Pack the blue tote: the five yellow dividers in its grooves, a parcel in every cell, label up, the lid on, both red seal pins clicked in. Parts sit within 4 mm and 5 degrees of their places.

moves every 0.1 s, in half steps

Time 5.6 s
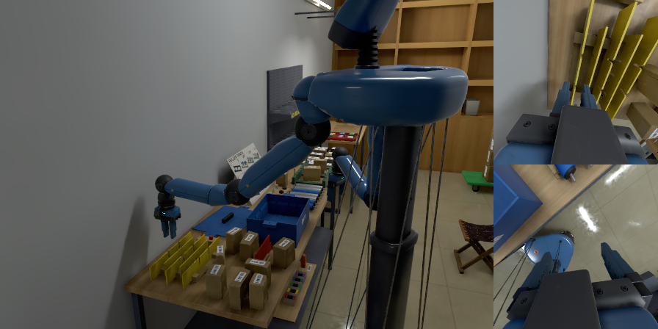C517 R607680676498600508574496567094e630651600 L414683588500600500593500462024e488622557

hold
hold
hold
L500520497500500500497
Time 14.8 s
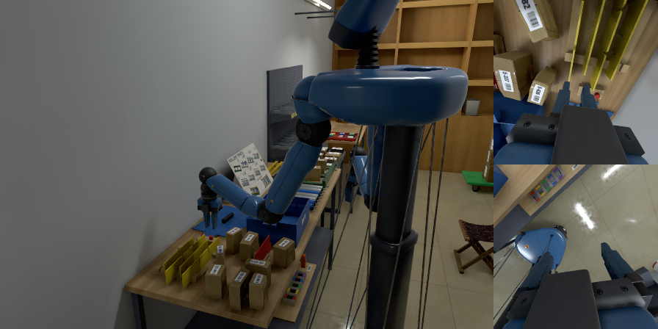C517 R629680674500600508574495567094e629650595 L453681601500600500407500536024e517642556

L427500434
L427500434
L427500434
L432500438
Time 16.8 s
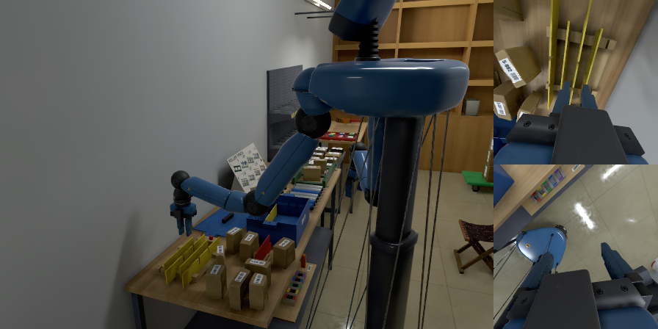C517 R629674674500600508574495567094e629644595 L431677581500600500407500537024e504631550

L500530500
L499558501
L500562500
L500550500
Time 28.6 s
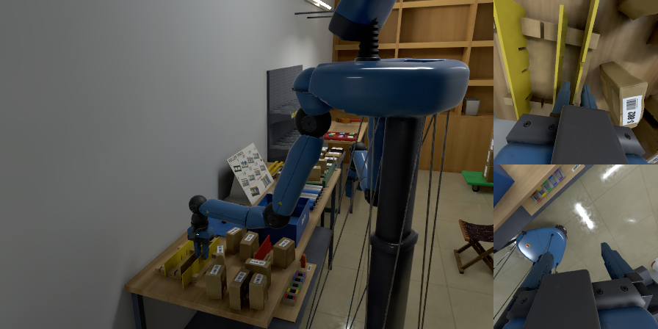C517 R629674674500600508574495567094e629644595 L448701574500600500593500463024e522640543

hold
hold
hold
hold
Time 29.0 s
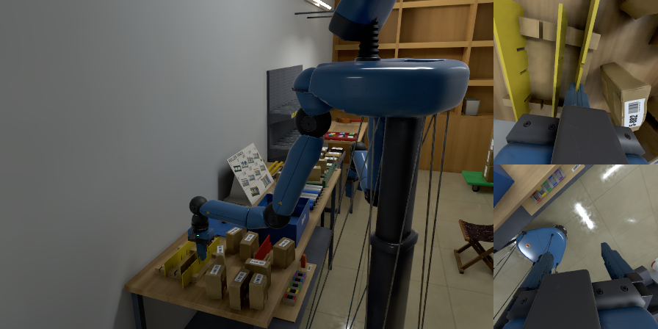C517 R629674674500600508574495567094e629644595 L448701574500600499593500463003e522640543

L500496500
L500478500
L500456500
L500432500
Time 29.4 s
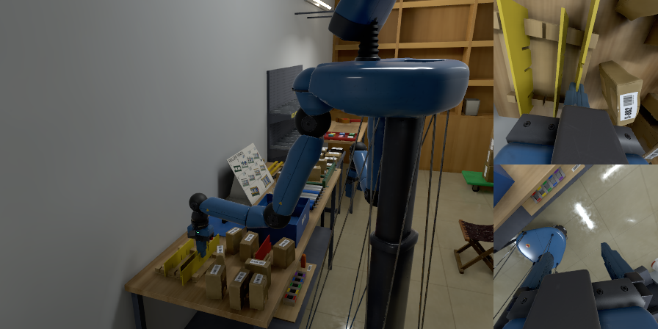C517 R629674674500600508574495567094e629644595 L448696574500600500593500463003e522640543

L501414501
L506402503501500501500
L511400509504498504500
L525418520508486511500
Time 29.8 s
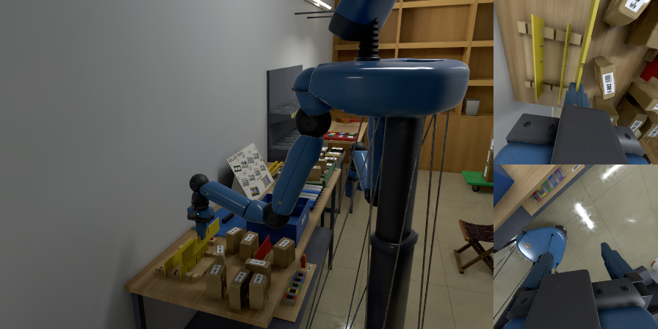C517 R629674674500600508574495567094e629644595 L449675575497600501593503463003e521639544

L539442532510468516500
L550468543513452510500
L553486552513440502500
L557496559511436497500
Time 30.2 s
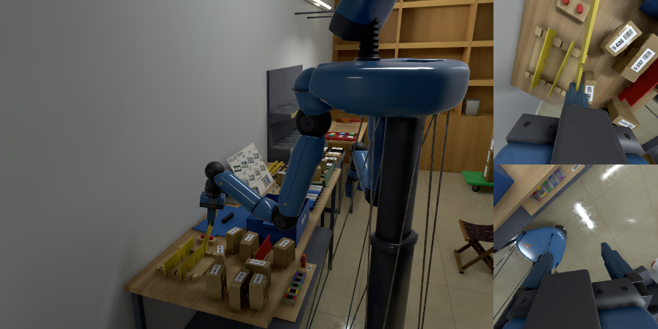C517 R629674674500600508574495567094e629644595 L458667583488599506599512492003e529642544

L563500562511436495500
L565500565513434493500
L568500565513434490500
L571500565513434490500
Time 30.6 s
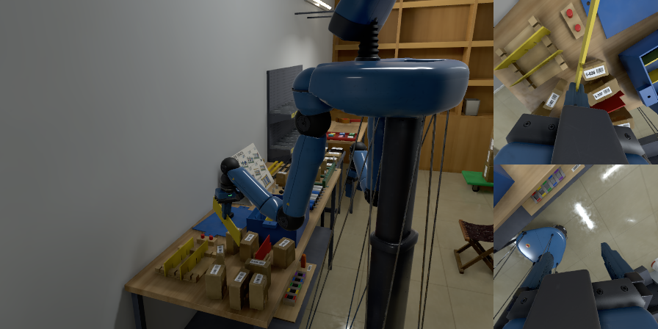C517 R629674674500600508574495567094e629644595 L474667599488599509588506547003e535643545

L574500565511434489500
L575500563511436489500
L573500561510436487500
L568500553507434487500
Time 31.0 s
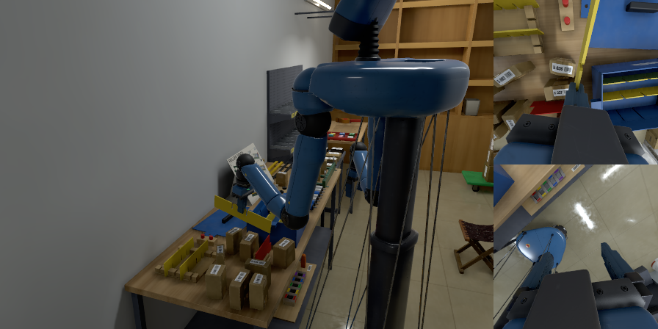C517 R629674674500600508574495567094e629644595 L490667613490599512554495584003e538643547

L564500549507434487500
L563500548507434487500
L566498548507434487500
L569498548504434487500
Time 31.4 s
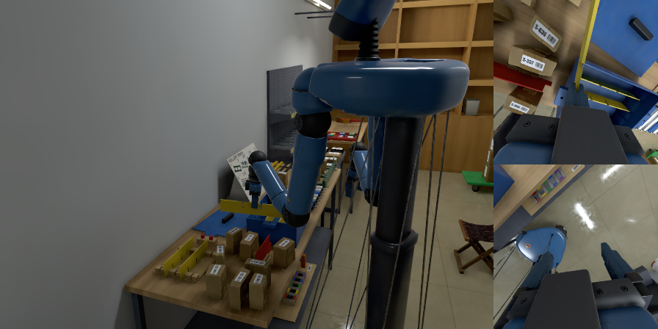C517 R629674674500600508574495567094e629644595 L505667624493599513506488599003e540642551

L571500548504434487500
L573500549503434486500
L574500551502434487500
L576500549500434489500
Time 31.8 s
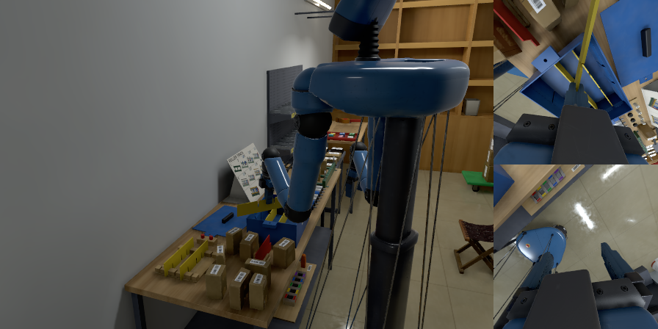C517 R629674674500600508574495567094e629644595 L521667635496599512456488589003e542641557

L576498549500434489500
L576498549497434489500
L574498548496436490500
L566500542494440491500
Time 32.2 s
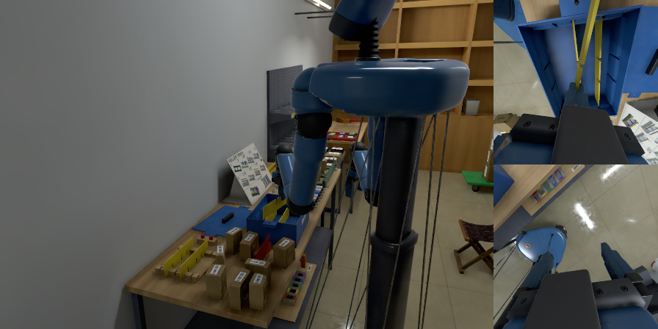C517 R629674674500600508574495567094e629644595 L538667646498600508417494556003e546637567

L553502535494448494500
L532514525492470497500
L515524513489490497500
L504518504493498498500
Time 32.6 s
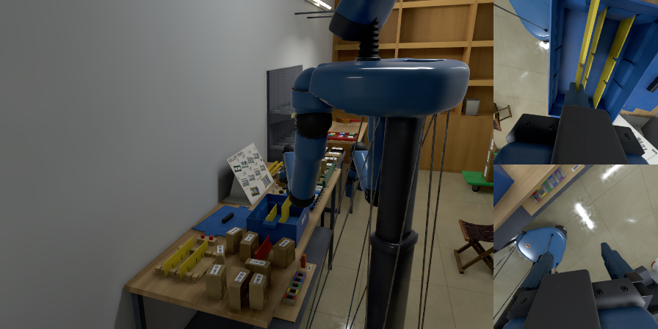C517 R629674674500600508574495567094e629644595 L546670652500600501406500534003e548634575

hold
hold
hold
L500508500504500499500
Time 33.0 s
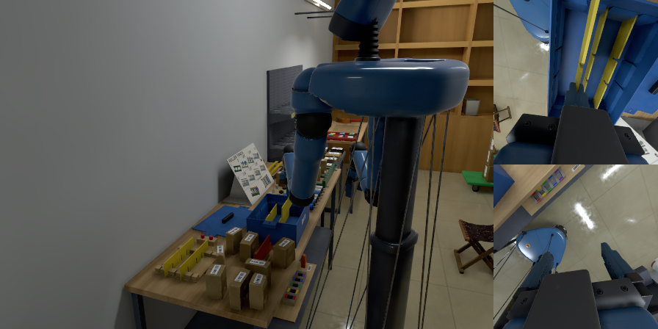C517 R629674674500600508574495567094e629644595 L546671652500600500406500534003e548634575

L500516500506500497500
L499516499
L497514497
L499522499
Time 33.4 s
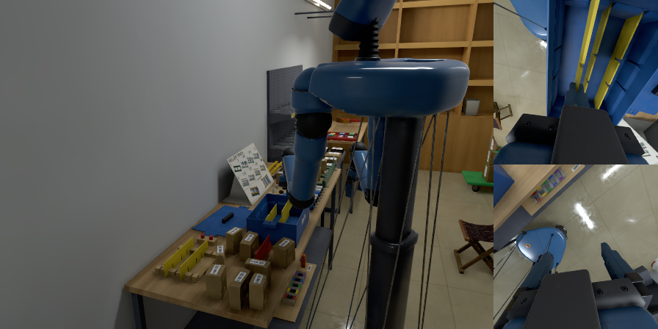C517 R629674674500600508574495567094e629644595 L546674652501600503406500534003e548635573

L501536501496500501500
L501552501
L501564501497500503500
L500576500499500501500
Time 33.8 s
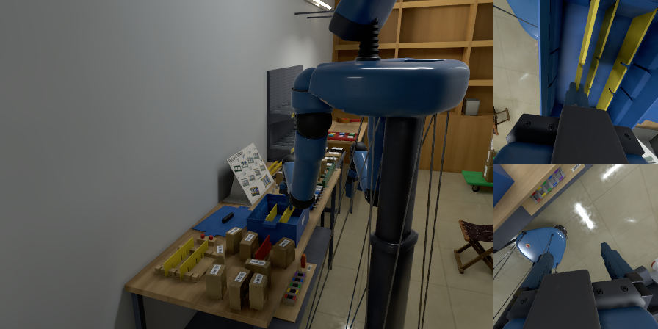C517 R629674674500600508574495567094e629644595 L546686652500600500406500534003e548635573

L500580500
L500568500
L500550500500500500512
L500526500
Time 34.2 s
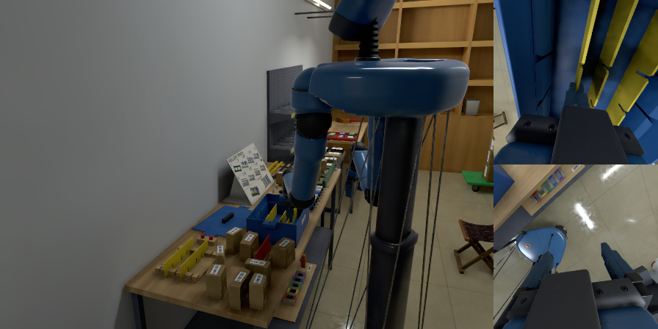C517 R629674674500600508574495567094e629644595 L546701652500600499406500534003e548635573

hold
hold
L500500500
hold
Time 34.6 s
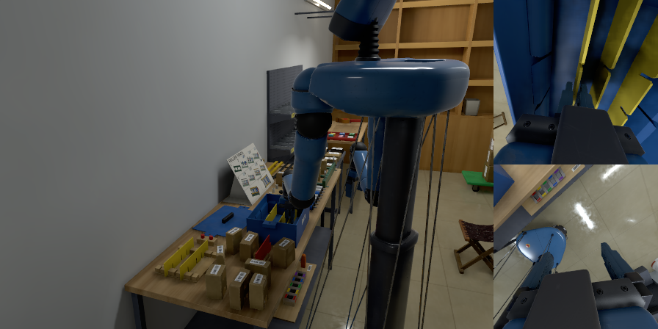C517 R629674674500600508574495567094e629644595 L546702652500600499406500534015e548635573

L500494500
L500472500
L500448500
L501426499
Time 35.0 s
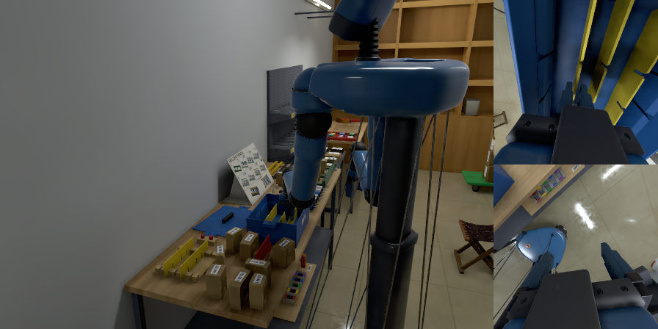C517 R629674674500600508574495567094e629644595 L546696652500600500406500534015e548635573

L499414499500500500509
L486430491
L469454483
L443478467
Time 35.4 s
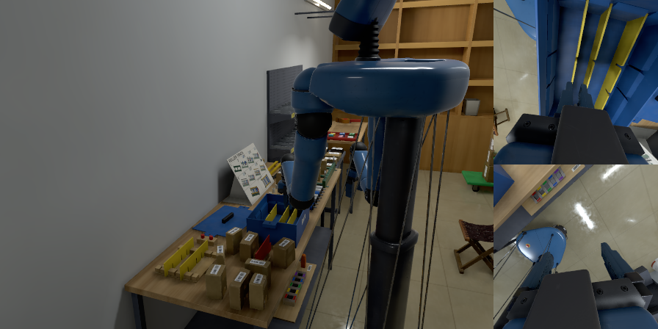C517 R629674674500600508574495567094e629644595 L544682651500600500406500534015e547635572

L420494455500502500500
L409502449
L406502446
L406500446
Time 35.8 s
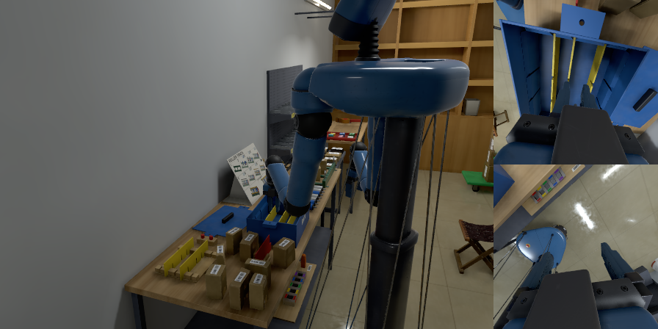C517 R629674674500600508574495567094e629644595 L523680639500600500406500535024e541639563

L407498448
L407500448
L406500449
L407500448499502501500
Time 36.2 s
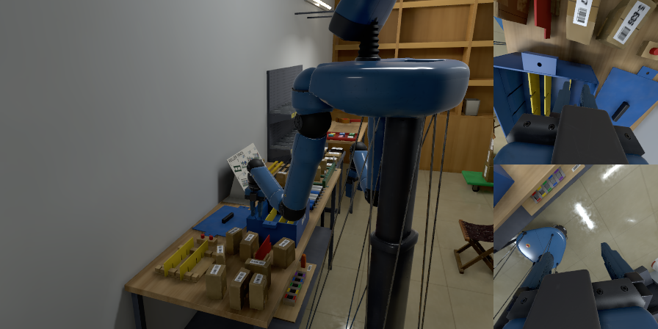C517 R629674674500600508574495567094e629644595 L503680627500600500406500535024e536640557

L407500448
L407500448
L406498449
L406498449
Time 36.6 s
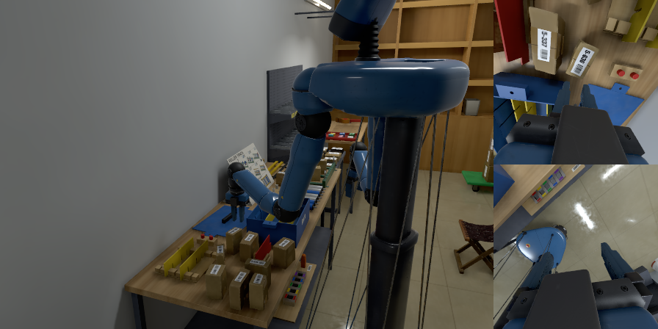C517 R629674674500600508574495567094e629644595 L482680616500600500407500536024e530640555

L407500448
L407500448
L407500448500502500500
L406498449
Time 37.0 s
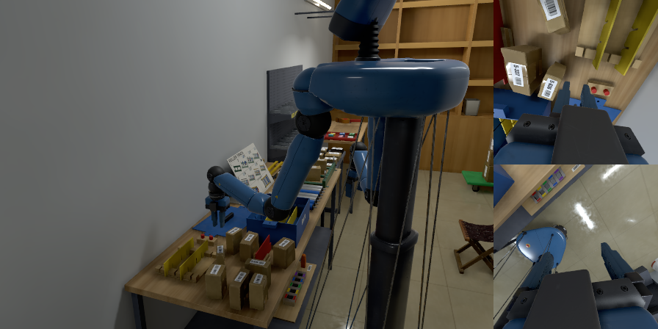C517 R629674674500600508574495567094e629644595 L461680604501600500407501536024e521637554

L406498449
L407498448
L407500448
L407500448500502503500
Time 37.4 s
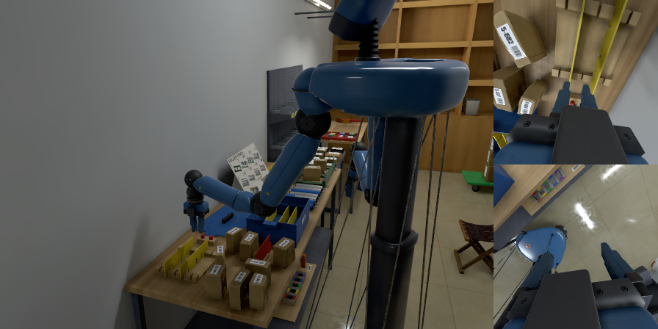C517 R629674674500600508574495567094e629644595 L440680592501600500407501537024e509632554

L410502448
L424516456
L444534468
L469542483
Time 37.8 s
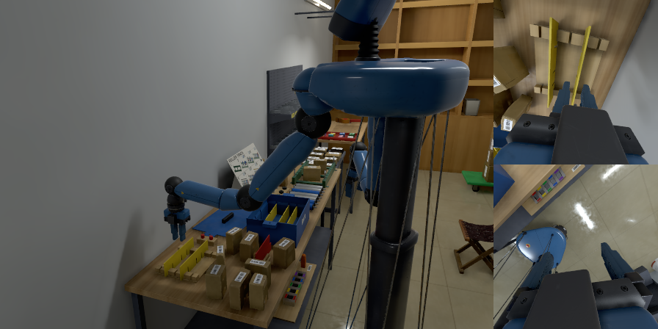C517 R629674674500600508574495567094e629644595 L423684582500600500407500537024e497626552

L490540496
L501524501
hold
hold
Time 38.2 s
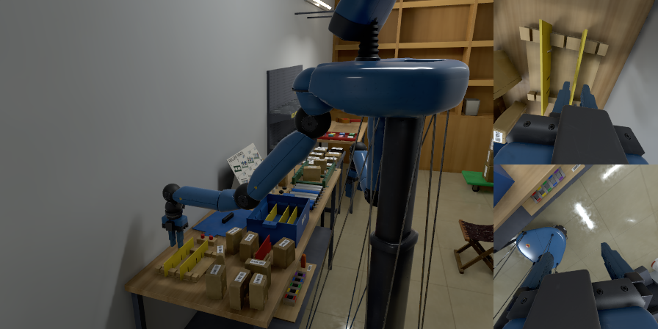C517 R629674674500600508574495567094e629644595 L422690581500600500407500537024e496625552

L500500500
hold
L500502500
L500516500
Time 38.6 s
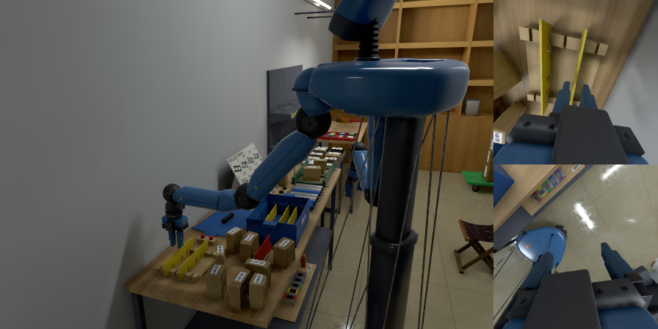C517 R629674674500600508574495567094e629644595 L422691581500600500407500537024e496625552

L501530499
L501534499
L500534500
L500532500
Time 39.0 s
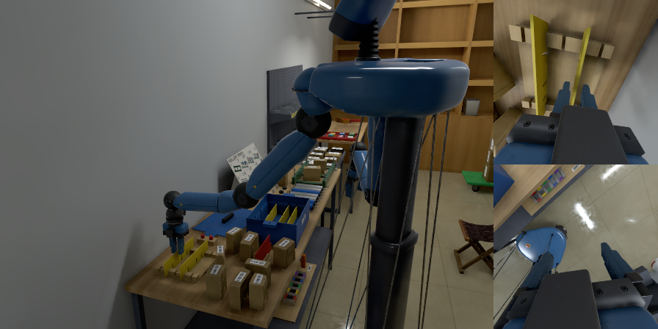C517 R629674674500600508574495567094e629644595 L422699581500600500407500537024e495624553

L500524500
L500512500
hold
L500500500
L500500500500500500476
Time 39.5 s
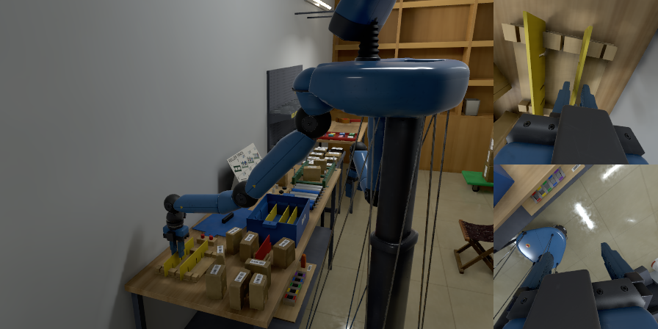C517 R629674674500600508574495567094e629644595 L422701581500600500407500537024e494623553

hold
hold
hold
hold
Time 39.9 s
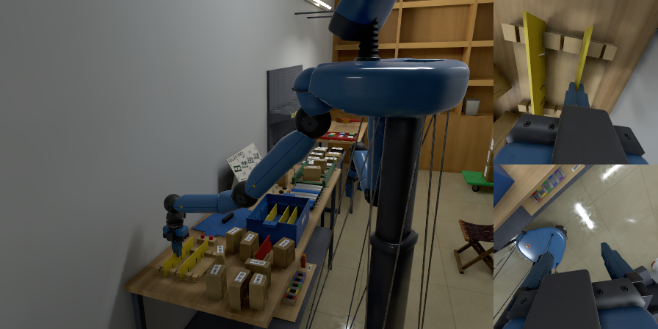C517 R629674674500600508574495567094e629644595 L422701581500600500407500537003e494623553

hold
L501496499
L501478499
L500456500
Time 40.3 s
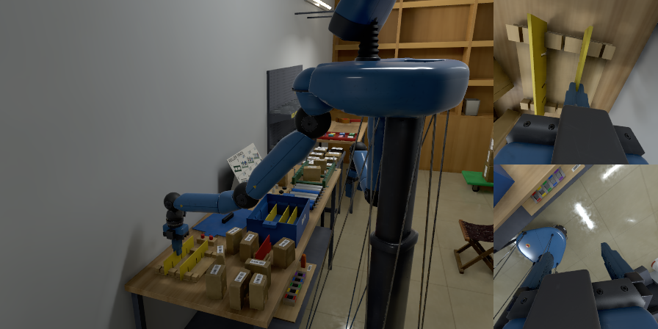C517 R629674674500600508574495567094e629644595 L422699581500600500407500537003e495624553

L500432500
L500414500
L500406500
L501406501
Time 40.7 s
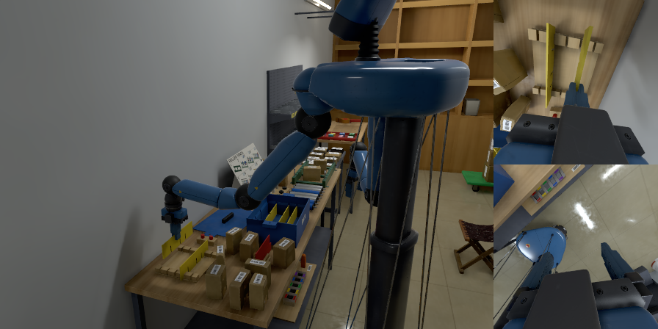C517 R629674674500600508574495567094e629644595 L422679581499600500407499537003e497625552

L513430510499504499500
L528458520499512499500
L555482539500522500500
L576494555500530500500
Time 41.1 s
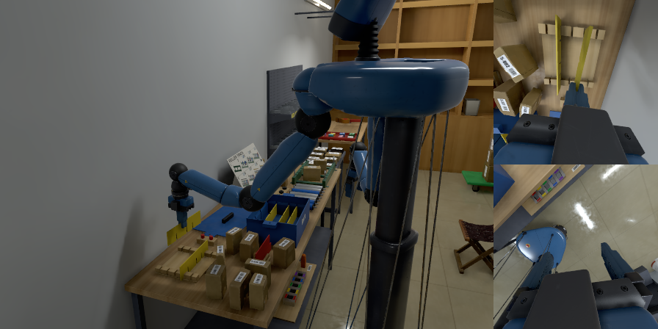C517 R629674674500600508574495567094e629644595 L431671588499600500413499549003e500627554

L585500562499532499500
L587500564501534499500
L585502562501534499500
L585502562500532500500
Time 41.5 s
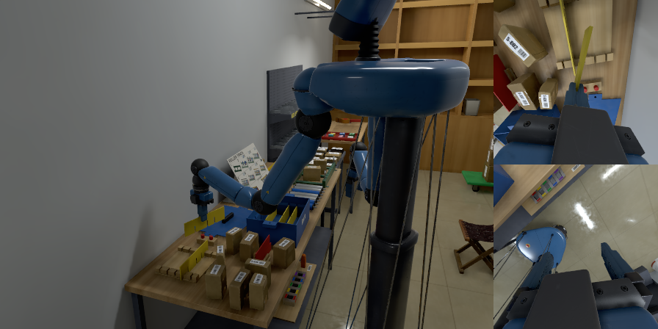C517 R629674674500600508574495567094e629644595 L450671602499600500428500570003e512633557

L585500562500532500500
L587500561503534500500
L587500561503534500500
L587500561501534501500
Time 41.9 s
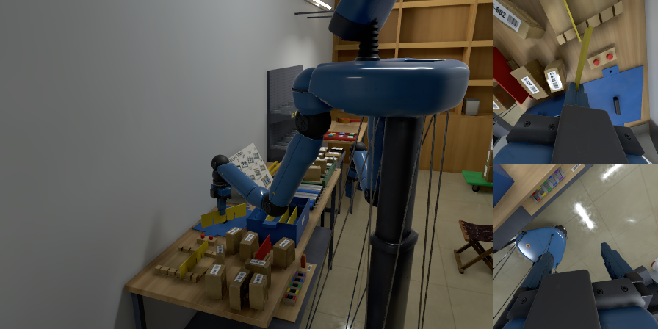C517 R629674674500600508574495567094e629644595 L469671616498600501449498586003e521636560

L585500562501534501500
L585500562501532499500
L585498562500532497500
L584500564499534499500
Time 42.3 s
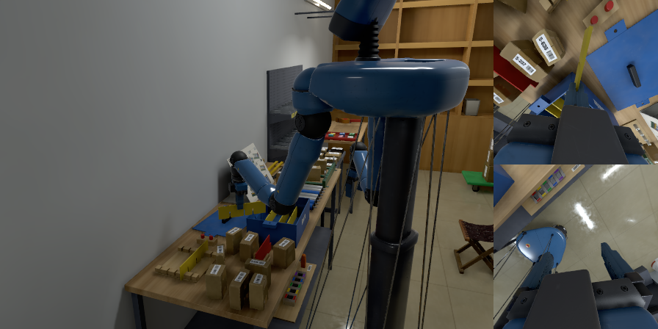C517 R629674674500600508574495567094e629644595 L488671630499600501473499596003e528636564

L584500564499534499500
L584498564497534497500
L585498562499534499500
L585500562500532500500
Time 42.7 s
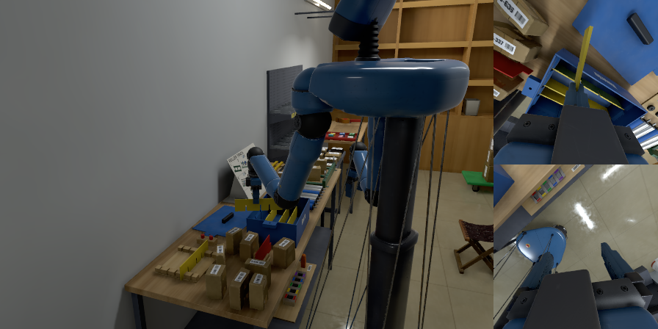C517 R629674674500600508574495567094e629644595 L507671645499600500499500600003e533634572

L585500562501532499500
L585498562501534499500
L584500561501534499500
L578500558500530500500
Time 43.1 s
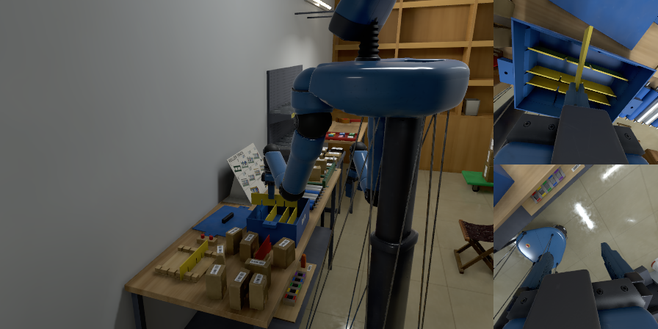C517 R629674674500600508574495567094e629644595 L526671659499600500524500597003e539630581

L562498546500524500500
L541498530501516499500
L520498514501508499500
hold
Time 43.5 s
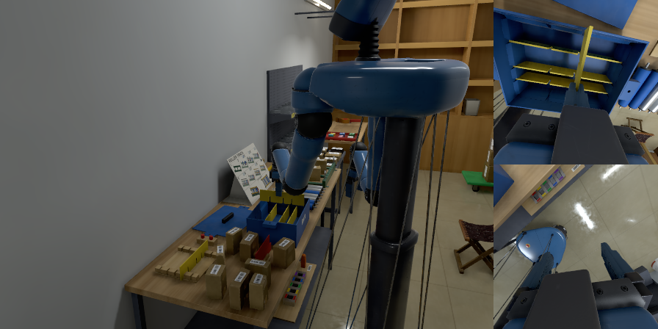C517 R629674674500600508574495567094e629644595 L534671665500600500535500594003e543626586

hold
hold
L499508499501500504500
L501516499503500511500
